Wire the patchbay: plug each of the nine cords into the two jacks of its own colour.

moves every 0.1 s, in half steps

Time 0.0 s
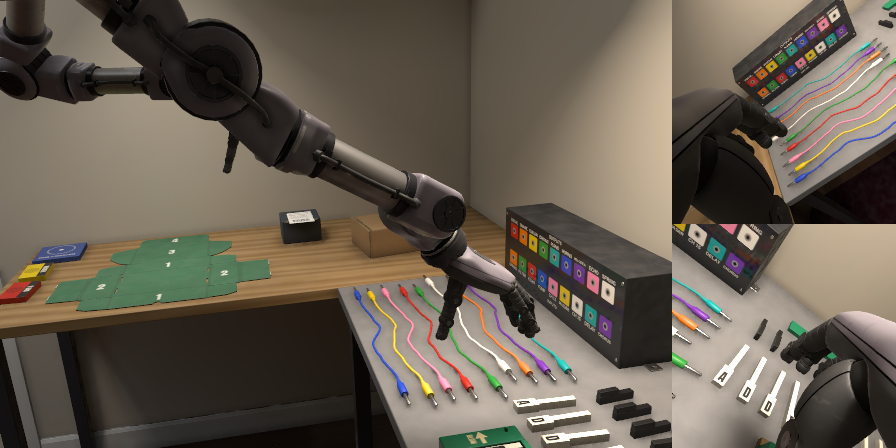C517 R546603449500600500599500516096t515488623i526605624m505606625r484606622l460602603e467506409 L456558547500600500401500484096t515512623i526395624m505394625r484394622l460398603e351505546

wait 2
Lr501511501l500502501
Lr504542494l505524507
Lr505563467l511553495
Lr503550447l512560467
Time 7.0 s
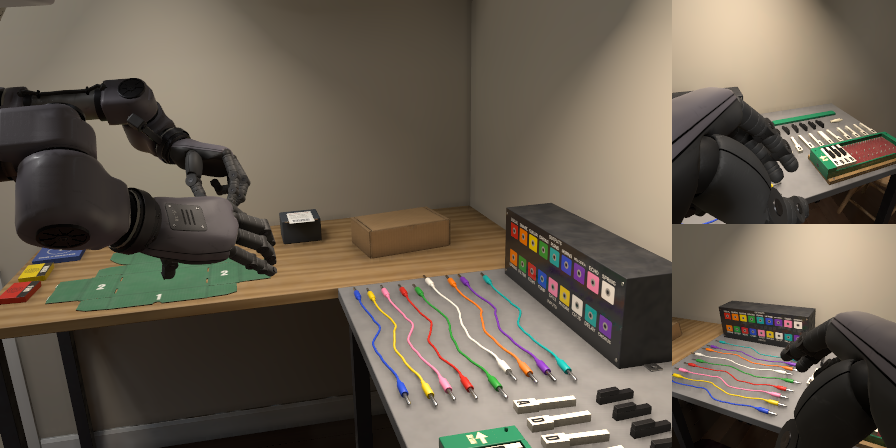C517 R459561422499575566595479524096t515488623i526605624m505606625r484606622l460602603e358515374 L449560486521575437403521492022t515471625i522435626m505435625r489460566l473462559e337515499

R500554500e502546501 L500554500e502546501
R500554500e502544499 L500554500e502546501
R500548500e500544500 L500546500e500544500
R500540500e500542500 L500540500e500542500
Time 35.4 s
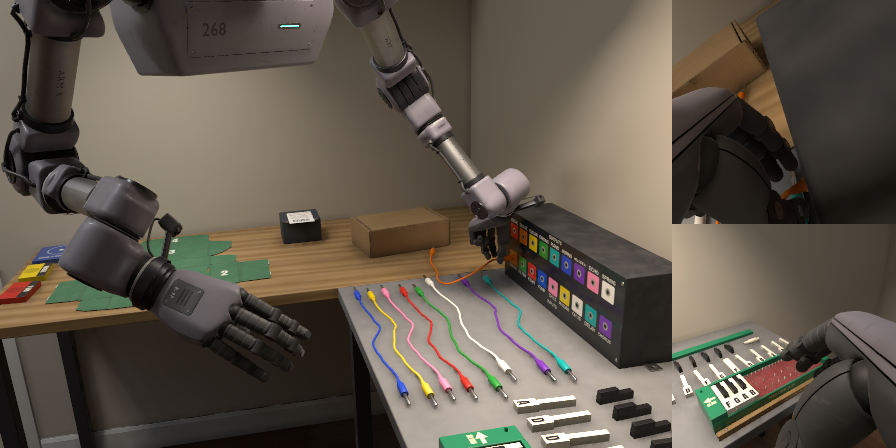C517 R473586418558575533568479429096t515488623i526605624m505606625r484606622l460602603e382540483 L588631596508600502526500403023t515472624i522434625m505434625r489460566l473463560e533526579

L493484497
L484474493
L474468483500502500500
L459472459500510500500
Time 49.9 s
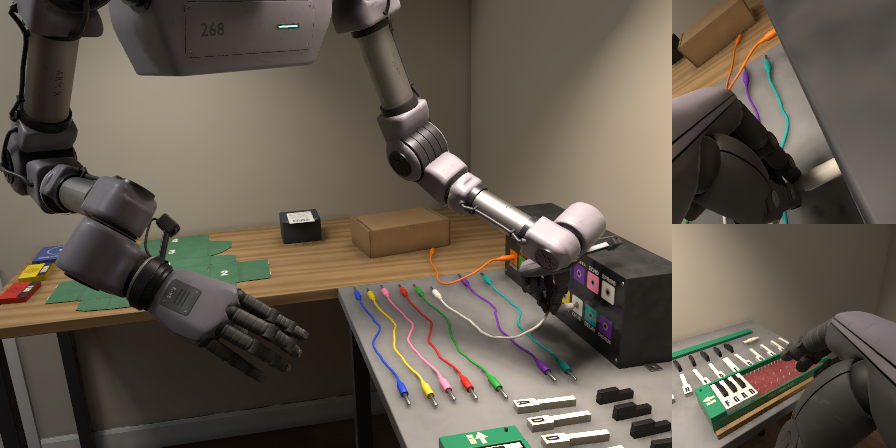C517 R472586418557575533568479429096t515488623i526605624m505606625r484606622l460602603e382540483 L598632524507600502527500404000t513462624i521447626m505451625r488458556l472461551e535553532

L527492501
L529492502
L529490502
L529490502
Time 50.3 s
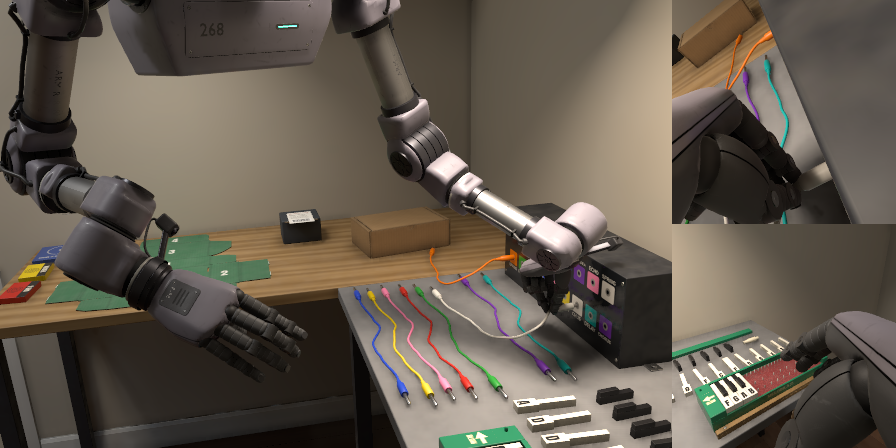C517 R472586418557575533568479429096t515488623i526605624m505606625r484606622l460602603e382540483 L598632524506600502527500404000t513462624i521447626m505451625r488458556l472461551e536553532

L529490502
hold
hold
L523494502
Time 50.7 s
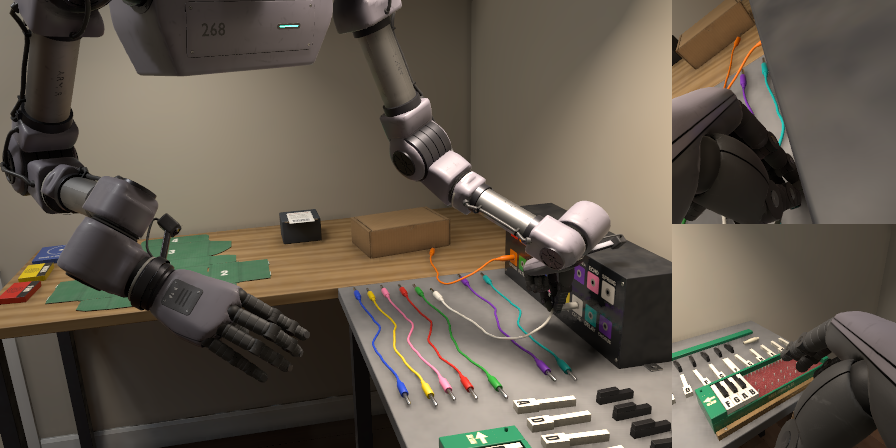C517 R473586418557575533568479429096t515488623i526605624m505606625r484606622l460602603e382540483 L600632524507600502527500404000t513462624i521447626m505451625r488458556l472461551e536553532

L525496501
L529494502
L529494502
L529492502
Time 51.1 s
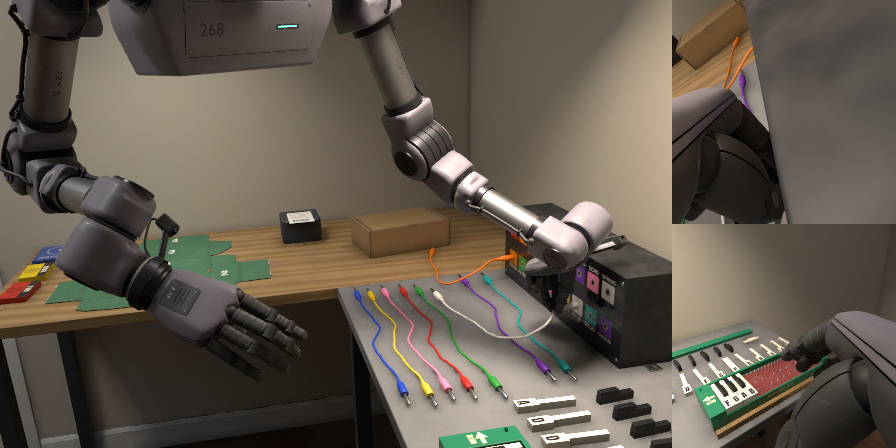C517 R472586418557575533568479429096t515488623i526605624m505606625r484606622l460602603e382540483 L601632524506600502527501404000t513462624i521447626m505451625r488458556l472461551e537552531

hold
hold
L513496502t507461479i498524489m500518488l500499500
L500498500t505479491i499510495m500505495r500501504l500500503
L498500500t502501499i501493500m500489499r500503507l500502507
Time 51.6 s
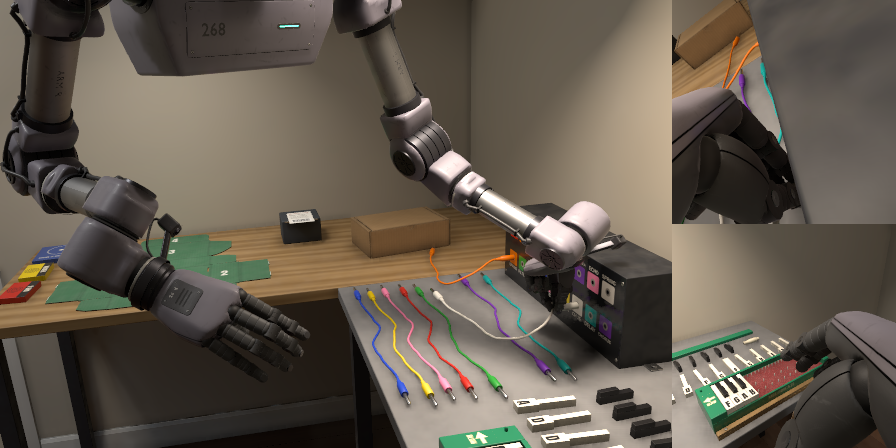C517 R473586418558575533568479429096t515488623i526605624m505606625r484606622l460602603e382540483 L600632524508600502526500404000t514462624i521447626m505450626r488458557l472460552e536553532

Lt501510501i501488499m500485500r500503507l500501506
Lt501511501i501488499m500486500r500501506l500501505
L502498500t501510500r500499504
Lt500503500i500497500m500498500
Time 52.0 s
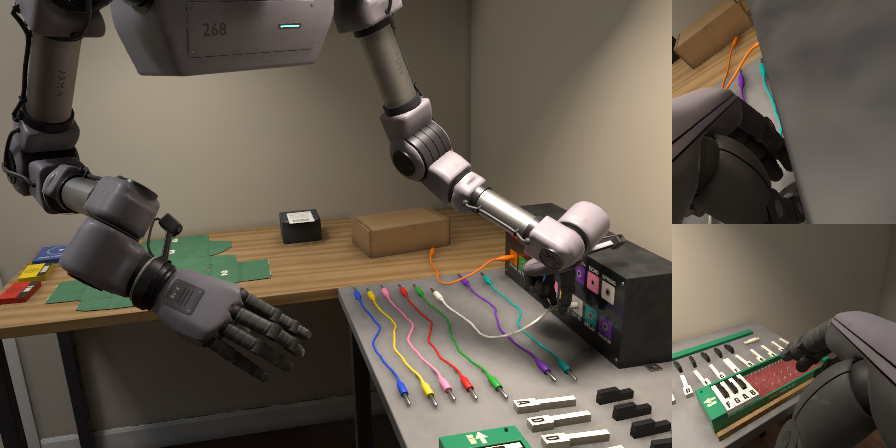C517 R473586418558575533568479429096t515488623i526605624m505606625r484606622l460602603e382540483 L600632524508600502526500404024t515473624i522434625m505433625r489460566l473462559e536553532

L500498498l500500501
L496492501i500501500
L492484500t500499500
L481474496500504500500
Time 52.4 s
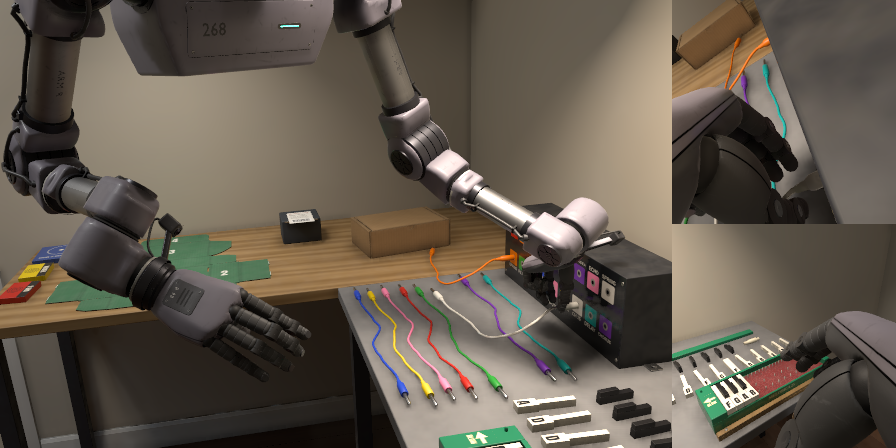C517 R473586418558575533568479429096t515488623i526605624m505606625r484606622l460602603e382540483 L599629524509600502526500403023t515472625i522434625m505435625r489460566l473462560e535553533

L470468492500514500500
L460474483500534500500
L457482476500552500500
L459490469502570500500
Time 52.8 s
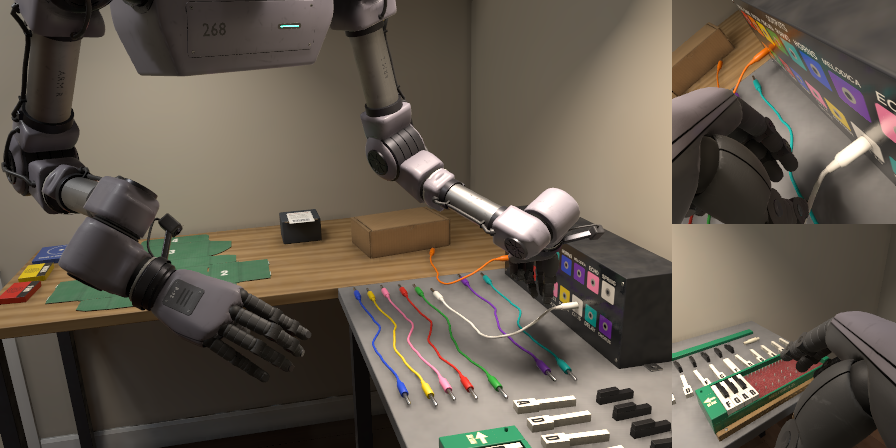C517 R473586418558575533568479429096t515488623i526605624m505606625r484606622l460602603e382540483 L592625521509600500504500400022t515472624i522434625m505435625r489460566l473462560e525554539

L466494462502582500500
L475500456502588500500
L487504454500588500500
L497510452500588500500
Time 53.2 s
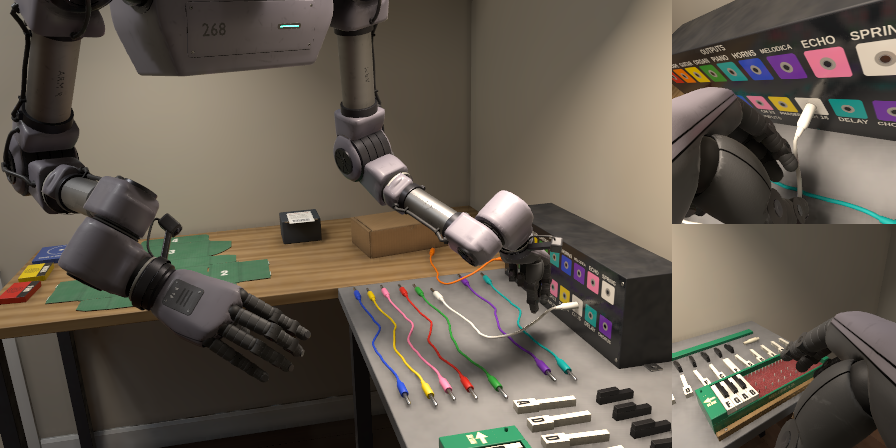C517 R473586418558575533568479429096t515488623i526605624m505606625r484606622l460602603e382540483 L587624512507600496446501416022t515472624i522434625m505435625r489460566l473462560e509554543

L505516454500588498500
L514522457500590498500
L520530466500586498500
L526536475498574500500
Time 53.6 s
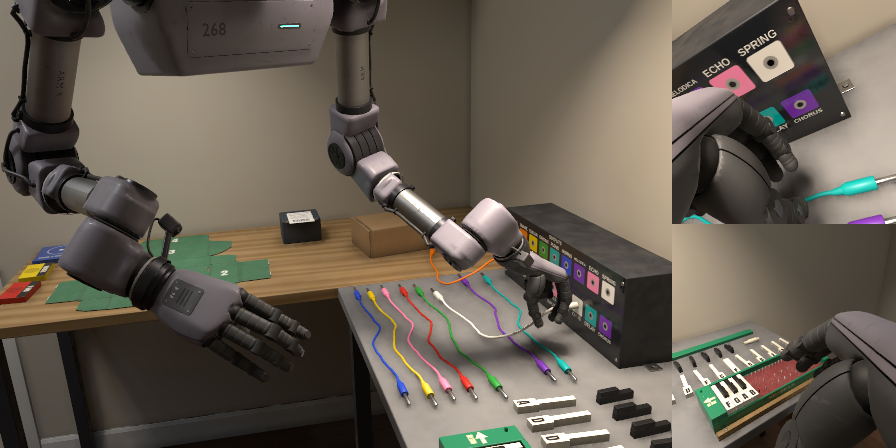C517 R473586418558575533568479429096t515488623i526605624m505606625r484606622l460602603e382540483 L589629502504600493405502470022t515472624i522434625m505435625r489460566l473462560e506553548

L527536482498558500500
L524528489498536498500
L515522495498518498500
L508512500
